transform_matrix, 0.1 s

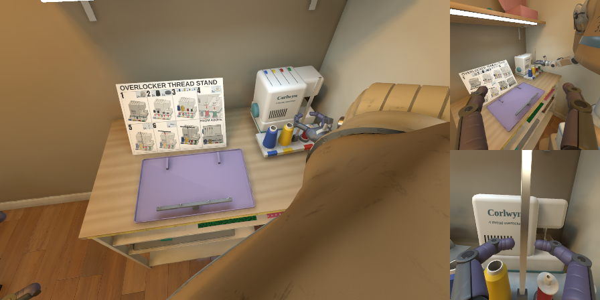R 235 -718 191, 82 -58 0, -58 -82 0, 30, tips 0 -24 130, 0 23 130. L 346 111 392, 1 -99 -14, -100 -1 -2, 126, tips 0 75 146, 0 -74 147. Base. Head -48 52. Camera 63 -57 724, 41 -46 -79, -74 -67 0
right matrix: -0.001 -0.578 0.816 0.235 0.002 -0.816 -0.578 -0.718 1.000 0.001 0.002 0.191; gripper: 0.030; thumb: 0.000 -0.024 0.130; index: 0.000 0.023 0.130
left matrix: -0.015 -1.000 0.012 0.346 -0.135 -0.010 -0.991 0.111 0.991 -0.017 -0.135 0.392; gripper: 0.126; thumb: 0.000 0.075 0.146; index: 0.000 -0.074 0.147
base: 0.000 0.000 0.000
head: -0.836 0.902

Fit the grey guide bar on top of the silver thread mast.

right matrix: -0.001 -0.578 0.816 0.234 0.002 -0.816 -0.578 -0.718 1.000 0.001 0.001 0.191; thumb: 0.000 -0.024 0.131; index: 0.000 0.022 0.131
left matrix: -0.016 -1.000 0.013 0.346 -0.135 -0.010 -0.991 0.111 0.991 -0.018 -0.135 0.392
